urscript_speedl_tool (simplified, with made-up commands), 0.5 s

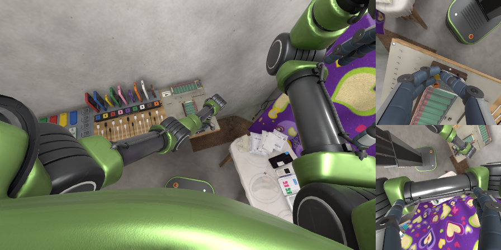R 243 192 138, 0 100 0, 17 0 99, 126, tips 0 -75 146, 12 74 147, -12 74 147. L 92 913 389, 0 100 -2, -84 0 -55, 2, tips 0 11 146, 12 -5 145, -12 -11 147. Base. Head 10 66. Camera 1814, 0 91 41, 100 0 0

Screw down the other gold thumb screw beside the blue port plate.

right: speedl(in_tool([0.001, 0.000, 0.000, 0.00, 0.00, 0.00]), a=5)
right: rq_move(0)
right: set_thumb([0.000, 0.000, 0.000])
right: set_index([0.000, 0.000, 0.000])
right: set_middle([0.000, 0.000, 0.000])
left: speedl(in_tool([-0.005, -0.004, 0.002, 0.01, -0.01, 1.27]), a=5)
left: rq_move(255)
left: set_thumb([0.000, 0.002, 0.000])
left: set_index([0.000, 0.000, 0.000])
left: set_middle([0.000, 0.000, 0.000])
set_base([0.000, 0.000, 0.000])
set_head([0.00, 0.00])
